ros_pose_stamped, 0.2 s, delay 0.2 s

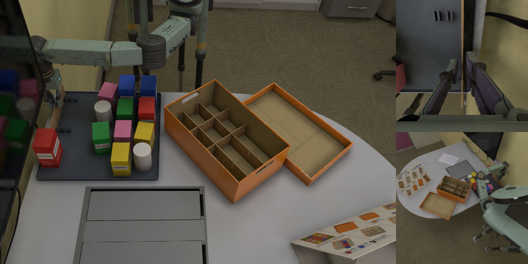R 374 -558 78, 0 0 -100, -34 -94 0, 14. Base. Camera 1389 -469 1098, -55 28 -79, 37 93 6
pose: {position: {x: 0.3737, y: -0.5583, z: 0.0780}, orientation: {x: -0.985, y: 0.171, z: 0.001, w: 0.001}}
gripper: {position: 0.0140}
base: {forward: 0.0000, left: 0.0000, turn_left: 0.000}

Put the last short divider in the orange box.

pose: {position: {x: 0.3740, y: -0.5584, z: 0.0635}, orientation: {x: -0.985, y: 0.171, z: 0.001, w: 0.000}}
base: {forward: 0.0001, left: 0.0001, turn_left: 0.000}
